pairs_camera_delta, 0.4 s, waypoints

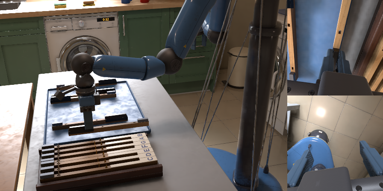R 332 -300 2050, 2 91 42, 71 -31 63, 94. L -192 101 1193, 2 91 42, 22 41 -89, 10. Base. Camera 658, -2 -91 -42

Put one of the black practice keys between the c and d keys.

R: position x=+0 y=+0 z=+0 | L: position x=+10 y=-20 z=-31 rotation rx=+0.3 ry=+10.0 rz=+4.4 grip=-10 | base forward=+0 left=+0 turn_left=+0.0
